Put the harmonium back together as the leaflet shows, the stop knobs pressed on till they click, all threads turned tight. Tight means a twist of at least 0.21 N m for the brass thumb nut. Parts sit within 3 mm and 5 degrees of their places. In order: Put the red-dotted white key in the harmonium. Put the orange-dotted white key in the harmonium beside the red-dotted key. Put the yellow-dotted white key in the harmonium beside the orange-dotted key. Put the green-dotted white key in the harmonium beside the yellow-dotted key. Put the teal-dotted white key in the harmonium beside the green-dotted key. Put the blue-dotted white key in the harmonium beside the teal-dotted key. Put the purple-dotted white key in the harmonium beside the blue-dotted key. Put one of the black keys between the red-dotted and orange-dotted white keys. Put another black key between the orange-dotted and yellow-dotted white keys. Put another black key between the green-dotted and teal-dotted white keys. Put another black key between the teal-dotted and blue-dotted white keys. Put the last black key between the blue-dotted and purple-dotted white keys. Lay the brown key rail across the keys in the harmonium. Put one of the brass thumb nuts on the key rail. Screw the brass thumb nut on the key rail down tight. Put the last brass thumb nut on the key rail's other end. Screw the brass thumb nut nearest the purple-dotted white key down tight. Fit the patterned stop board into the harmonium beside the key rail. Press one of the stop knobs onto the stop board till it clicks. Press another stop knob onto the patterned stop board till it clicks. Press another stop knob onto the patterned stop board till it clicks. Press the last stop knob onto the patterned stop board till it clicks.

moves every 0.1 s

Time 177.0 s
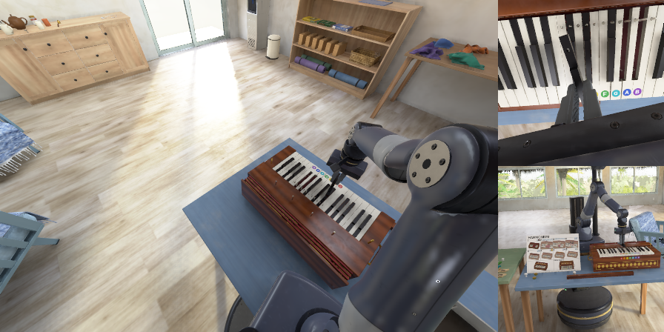C551 R584643346500600500422500562009e565537277

R479499512500506500500
R479500512500507501500
R479500513500507501500
R480500513500507500500
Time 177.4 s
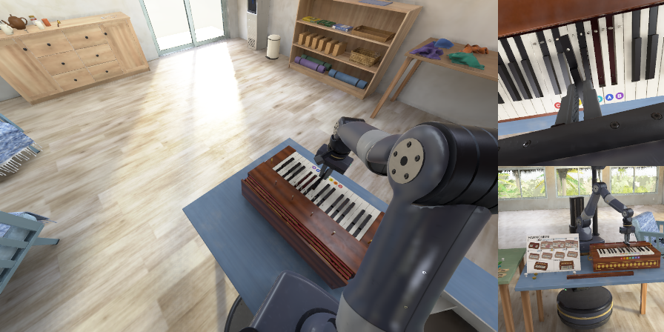C551 R574643352499600500428500570009e562539281

R481502512501507500500
R482507510501507500500
R488512507501506500500
R494515503
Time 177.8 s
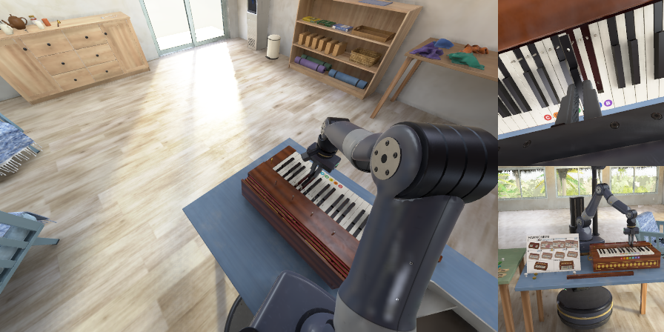C551 R568647356500600500435500576009e559541285

R499513500500501501500
R500506499
hold
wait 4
R501499498
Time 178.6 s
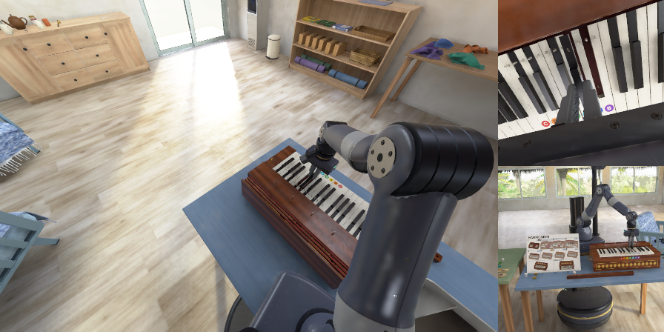C551 R567650356499600500436499576009e559543287

R502499498
hold
hold
hold
R500500499
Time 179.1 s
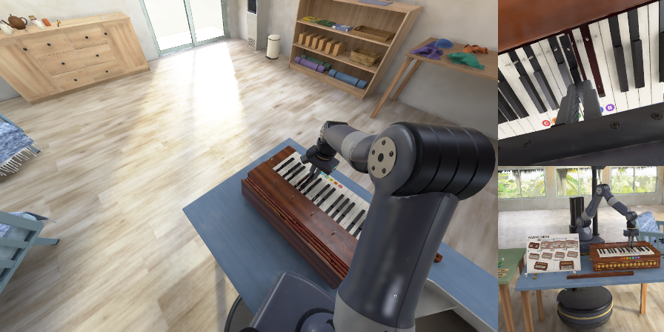C551 R568650356499600500436499576009e559542286

R499502499
R498504499
R498505498499500500500
R499505499
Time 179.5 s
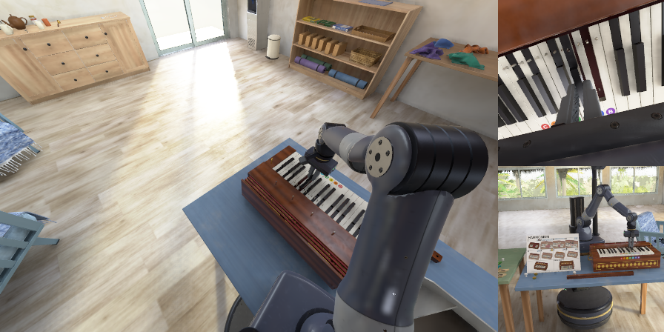C551 R567652356499600499436500577009e559543287

R499505499
R500504499
R500504499
R500505499
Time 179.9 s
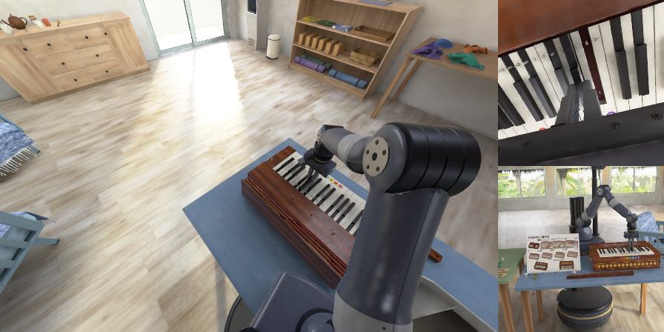C551 R567654356499600499436500577009e559544289

R500505499
R501505499
R501505499
R500504498
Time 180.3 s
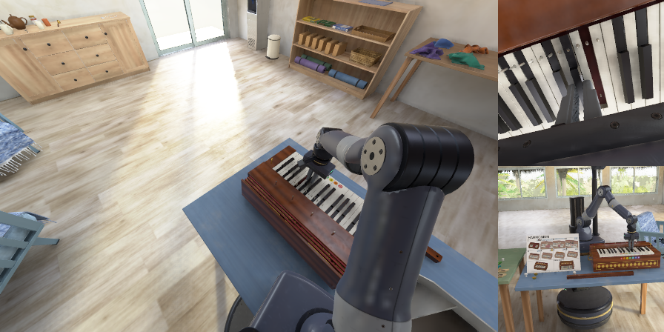C551 R567657356499600499436500576009e559545290

R500504499
R500505499
R500505499
R500499499
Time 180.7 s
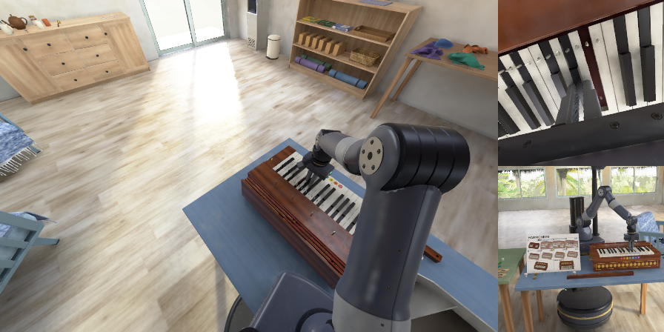C551 R567658356499600500436500577009e559546291

hold
hold
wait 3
R501499498500500500510
R500499498500501500506
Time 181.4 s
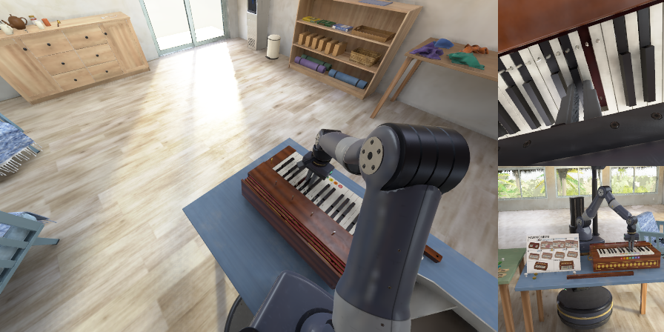C551 R567658356499600499436500576012e559546291

hold
R500493499
R501484499
R501476497
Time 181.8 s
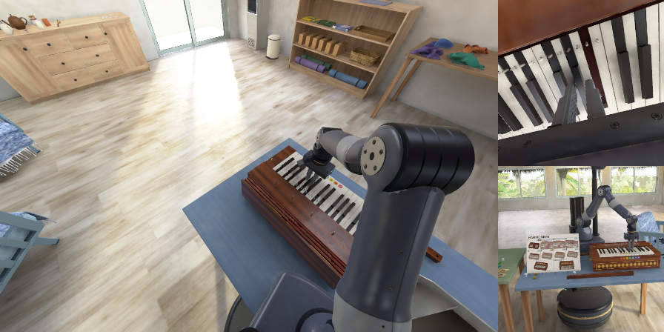C551 R567655356499600499436500577015e559545289

R502472494501502500500
R505468488501505500500
R508465482500507500500
R510459476500509500500
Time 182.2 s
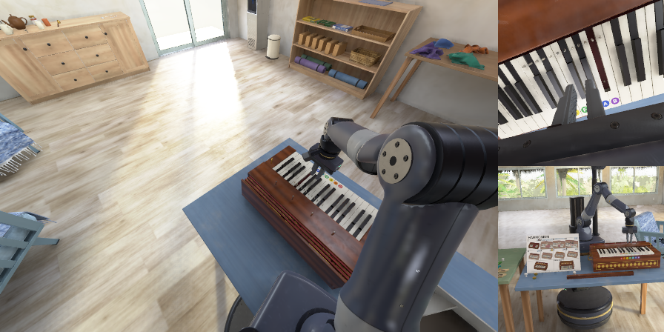C551 R569642352499600500441499581015e559538280

R513452470500512500500
R516452463499513500500
R520456457499514500500
R523465452499514500500
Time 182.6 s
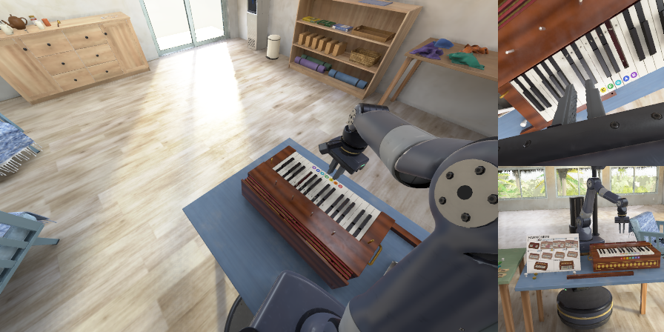C551 R575622337499600500457500591015e559528261

R527475448500513500500
R529485445500512500500
R531493443499511499500
R532498443499510499500
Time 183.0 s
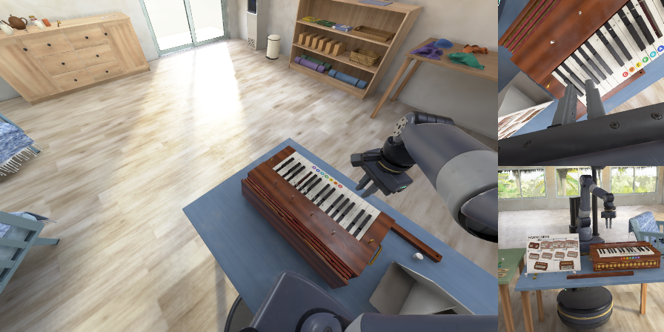C551 R588615314499600501475499597015e557523242

R532500444499510500500
R531501443499510500500
R530501443499510499500
R530500441499510499500
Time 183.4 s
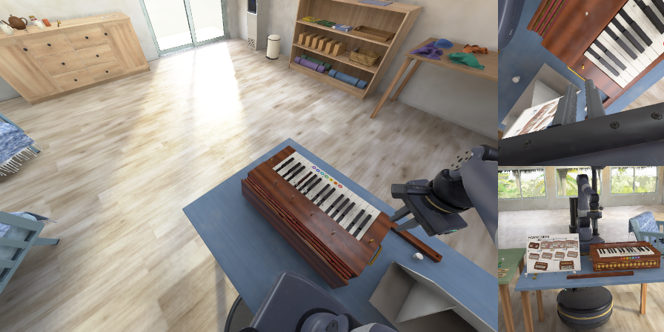C551 R601615290499600501490499599015e552522230

R528500441499509500500
R526501440499510500500
R524501439499510499500
R522500439499509499500
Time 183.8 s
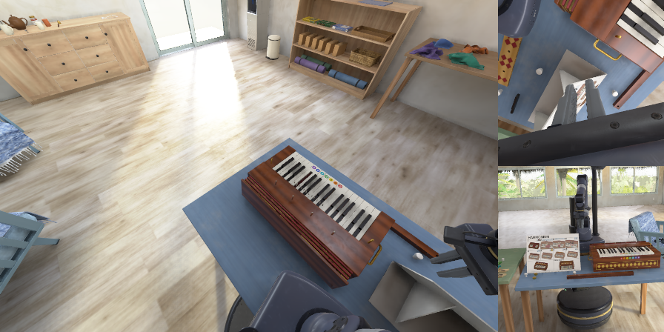C551 R612615264499600501504499600015e545522226

R521500438499509499500
R520501438499509500500
R520501438499510500500
R521503437499510500500
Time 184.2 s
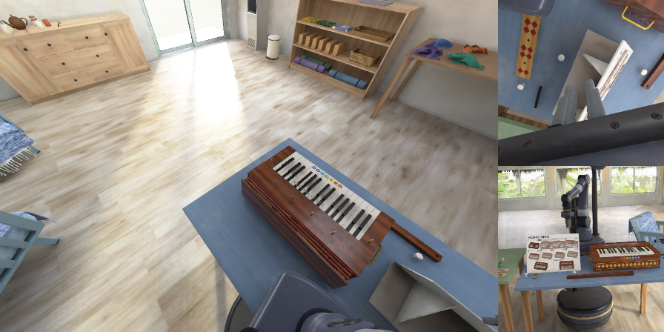C551 R620615238499600501519499598015e544522229

R520506439499510499500
R520513441499511499500
R520521445498511500500
R520531449498512500500
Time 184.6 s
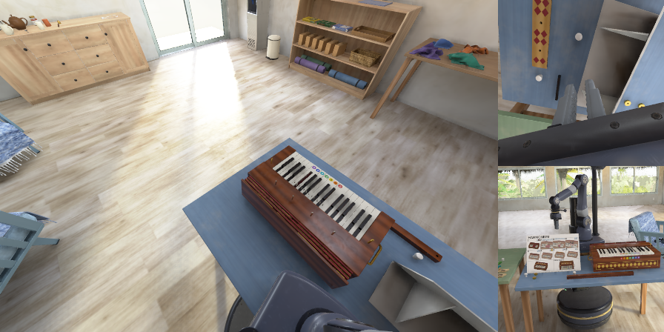C551 R628620213500600501534499594015e555522229

R518540455499513500500
R515546463499513500500
R514551467499513500500
R514552470499512499500
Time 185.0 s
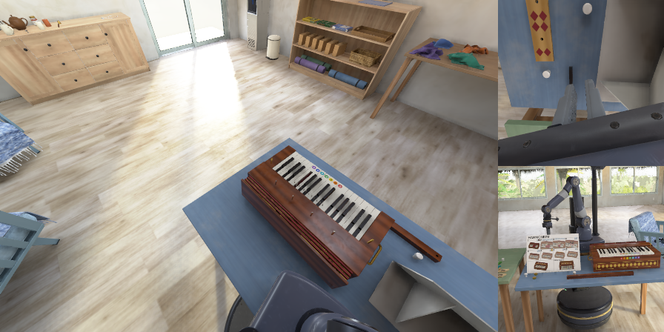C551 R635639197499600501552499586015e575526220

R514552471499512499500
R513552472499512500500
R512550473500512500500
R511545476500511499500
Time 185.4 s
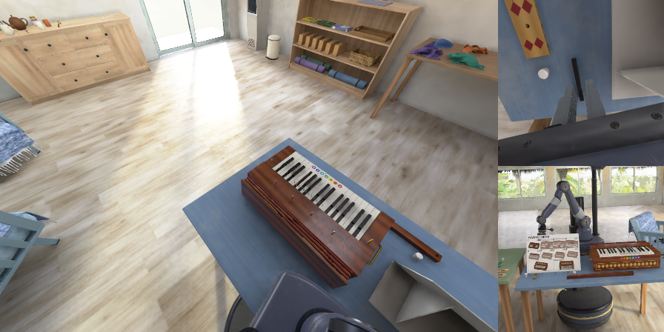C551 R640661185499600501566500575015e593535208

R509537480499509499500
R506527486499506499500
R504521491500504500500
R503513495500502500500
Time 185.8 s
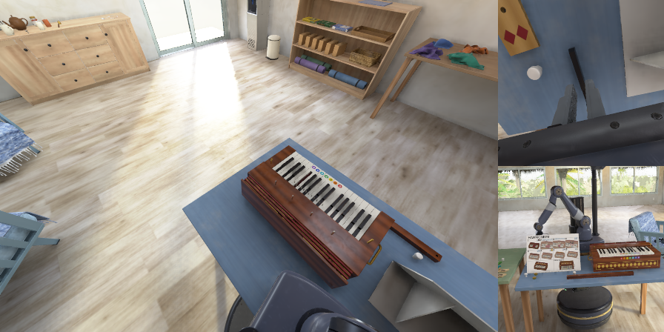C551 R643674178500600501574499568015e603544201

hold
hold
hold
hold
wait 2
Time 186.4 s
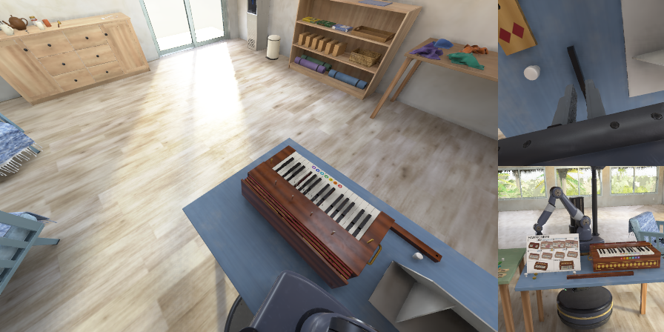C551 R643675178500600501574499567015e604545200

R499500502
hold
hold
R499501500500500500513
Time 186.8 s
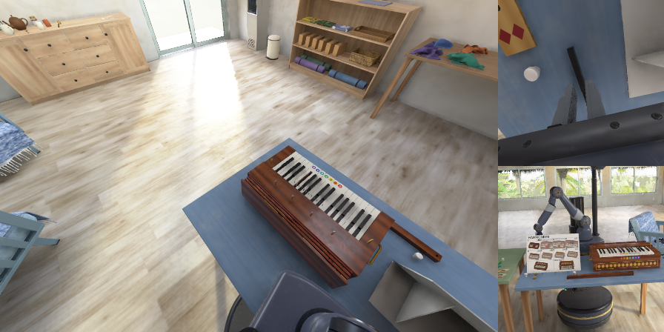C551 R643675178500600501574499567017e604545200

R499508500
R498516499499500500500
R498522499
R498524500
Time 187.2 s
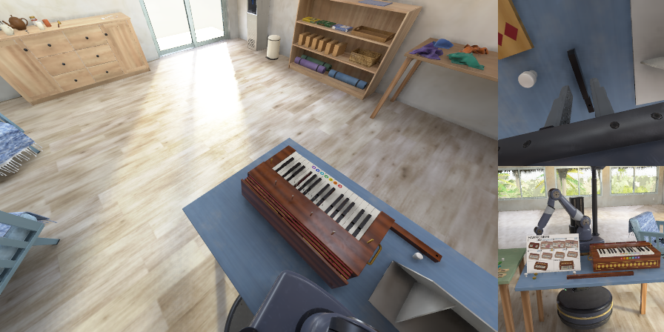C551 R643683178500600500574500567028e607548198

R499521500
R499516500
R499509500
hold
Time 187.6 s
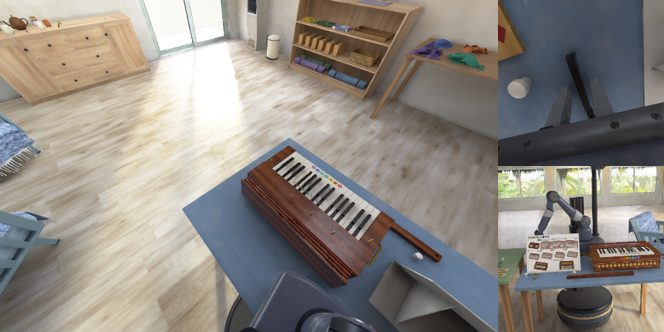C551 R642689178500600500574500567028e611553196

hold
hold
R500499501500499500472
hold
hold
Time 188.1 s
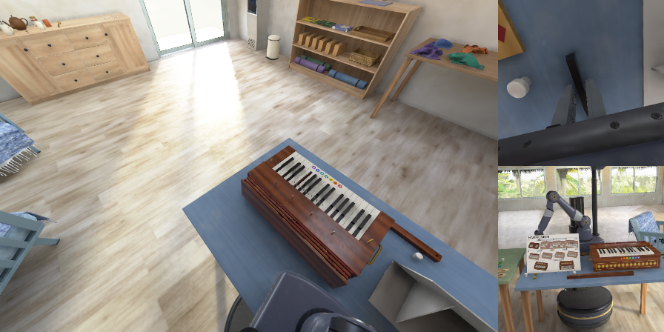C551 R642689178500600500573500568012e611553196

hold
hold
hold
R499495500
